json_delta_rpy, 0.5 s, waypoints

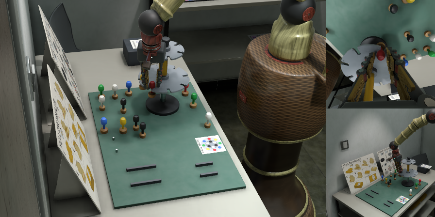R 598 29 170, -12 -23 -97, 90 -43 0, 30. Base. Camera 1055 1434 1146, -27 -76 -60, -95 31 4

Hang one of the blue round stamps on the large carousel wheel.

{"arm": {"position": {"x": 6.9, "y": 13.0, "z": 2.4}, "rotation": {"roll": -0.1, "pitch": 0.1, "yaw": 0.0}, "grip": 0.26}, "base": {"forward": 0.1, "left": 0.1, "turn_left": 0.0}}
